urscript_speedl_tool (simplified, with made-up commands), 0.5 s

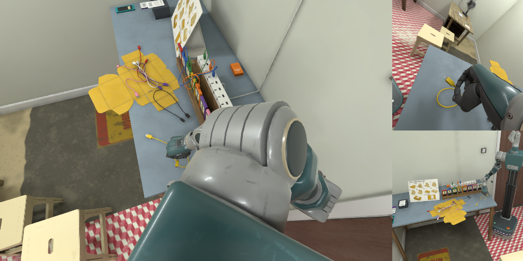R -76 711 250, -2 100 1, -100 -2 1, 0, tips 18 40 107, 19 51 108, 7 45 62, -10 43 56, -22 42 51. Base. Head -63 62. Camera 1565, 0 88 47, 100 0 0

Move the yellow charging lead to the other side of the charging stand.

speedl(in_tool([0.020, 0.105, 0.089, 0.02, 0.06, -0.04]), a=5)
rq_move(254)
set_thumb([0.000, 0.000, 0.000])
set_index([0.000, 0.000, 0.000])
set_middle([0.000, 0.000, 0.000])
set_ring([0.000, 0.000, 0.000])
set_little([0.000, 0.000, 0.000])
set_base([0.000, 0.000, 0.000])
set_head([0.00, 0.00])
